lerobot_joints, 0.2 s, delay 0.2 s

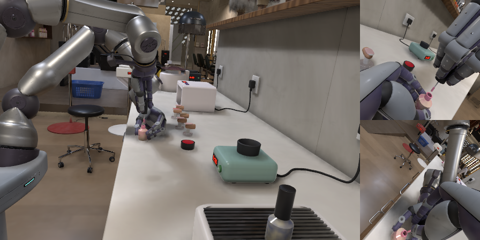R joints -45 51 57 22 64 -75, 438 217 110, 10 10 -99, -35 93 6, 5, tips 17 38 137, 23 55 137, 5 66 138, -12 55 133. L joints 27 28 104 65 59 -61, 451 222 23, -14 -88 -44, -99 16 0, 24, tips 17 -30 137, 24 -70 138, 5 -71 137, -11 -28 71. Camera 679 -611 303, -13 96 -26, 98 16 8
{"right_j1.pos": -44.9, "right_j2.pos": 50.8, "right_j3.pos": 57.3, "right_j4.pos": 22.0, "right_j5.pos": 64.4, "right_j6.pos": -74.9, "right_grip.pos": 5, "right_thumb_x.pos": 16.6, "right_thumb_y.pos": 38.2, "right_thumb_z.pos": 136.6, "right_index_x.pos": 22.7, "right_index_y.pos": 54.5, "right_index_z.pos": 136.9, "right_middle_x.pos": 5.5, "right_middle_y.pos": 65.9, "right_middle_z.pos": 138.1, "right_ring_x.pos": -12.2, "right_ring_y.pos": 55.3, "right_ring_z.pos": 133.5, "left_j1.pos": 26.8, "left_j2.pos": 27.6, "left_j3.pos": 104.1, "left_j4.pos": 65.4, "left_j5.pos": 59.1, "left_j6.pos": -60.8, "left_grip.pos": 23, "left_thumb_x.pos": 16.5, "left_thumb_y.pos": -30.1, "left_thumb_z.pos": 136.6, "left_index_x.pos": 24.1, "left_index_y.pos": -69.5, "left_index_z.pos": 138.2, "left_middle_x.pos": 5.5, "left_middle_y.pos": -71.2, "left_middle_z.pos": 137.2, "left_ring_x.pos": -11.0, "left_ring_y.pos": -27.9, "left_ring_z.pos": 70.8}

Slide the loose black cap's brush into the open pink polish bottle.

{"right_j1.pos": -44.5, "right_j2.pos": 50.3, "right_j3.pos": 61.5, "right_j4.pos": 22.5, "right_j5.pos": 60.7, "right_j6.pos": -77.2, "right_grip.pos": 0, "right_thumb_x.pos": 15.3, "right_thumb_y.pos": 46.5, "right_thumb_z.pos": 134.3, "right_index_x.pos": 22.9, "right_index_y.pos": 53.0, "right_index_z.pos": 136.0, "right_middle_x.pos": 5.5, "right_middle_y.pos": 58.1, "right_middle_z.pos": 134.9, "right_ring_x.pos": -12.2, "right_ring_y.pos": 55.2, "right_ring_z.pos": 133.5, "left_j1.pos": 26.8, "left_j2.pos": 27.6, "left_j3.pos": 104.1, "left_j4.pos": 65.5, "left_j5.pos": 59.1, "left_j6.pos": -60.8, "left_grip.pos": 8, "left_thumb_x.pos": 17.8, "left_thumb_y.pos": -46.5, "left_thumb_z.pos": 132.5, "left_index_x.pos": 23.1, "left_index_y.pos": -58.7, "left_index_z.pos": 135.0, "left_middle_x.pos": 5.5, "left_middle_y.pos": -64.5, "left_middle_z.pos": 134.3, "left_ring_x.pos": -10.9, "left_ring_y.pos": -27.9, "left_ring_z.pos": 71.4}
